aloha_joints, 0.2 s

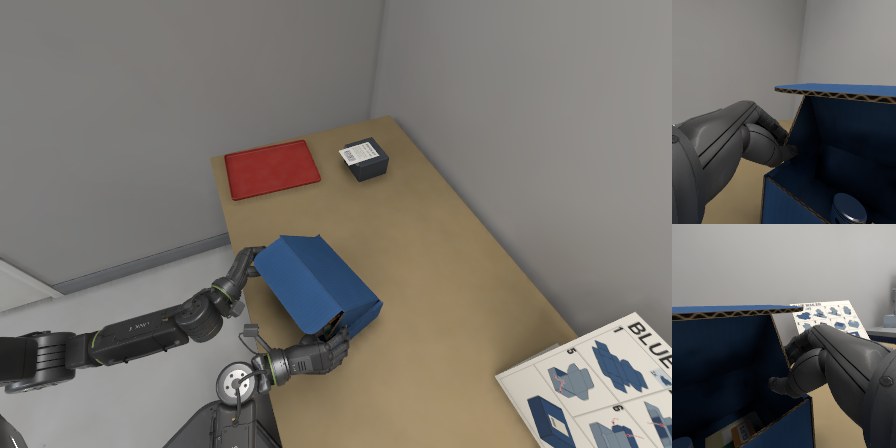R joints 3 9 -44 106 -71 -75 124, 504 -98 944, 87 6 -49, 31 -84 45, 23, tips 13 22 105, 18 59 106, 3 56 106, -10 56 102, -23 58 92. L joints 1 16 -33 109 -57 -50 118, 539 114 946, 81 -32 -48, -55 -71 -45, 0, tips 15 -32 104, 16 -45 106, 4 -38 103, -10 -37 101, -24 -40 92. Torso joints 789. Base. Camera 354 -207 1571, 46 36 -81, 64 -77 2
[0.026, 0.279, -0.581, 1.909, -0.987, -0.870, 2.064, 0.00, 0.015, -0.032, 0.104, 0.016, -0.045, 0.106, 0.004, -0.038, 0.103, -0.010, -0.037, 0.101, -0.024, -0.040, 0.092, 0.060, 0.156, -0.765, 1.850, -1.235, -1.313, 2.172, 0.29, 0.013, 0.022, 0.105, 0.018, 0.059, 0.106, 0.003, 0.056, 0.106, -0.010, 0.056, 0.102, -0.023, 0.058, 0.092, 0.789, 0.000, 0.000, 0.000]

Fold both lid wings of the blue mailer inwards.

[0.026, 0.281, -0.581, 1.908, -0.987, -0.867, 2.065, 0.00, 0.011, -0.044, 0.099, 0.016, -0.031, 0.100, 0.004, -0.039, 0.104, -0.010, -0.036, 0.101, -0.023, -0.041, 0.092, 0.042, 0.152, -0.766, 1.860, -1.249, -1.311, 2.171, 0.25, 0.013, 0.022, 0.105, 0.018, 0.052, 0.105, 0.003, 0.056, 0.106, -0.010, 0.056, 0.102, -0.024, 0.059, 0.092, 0.789, 0.000, 0.000, 0.001]
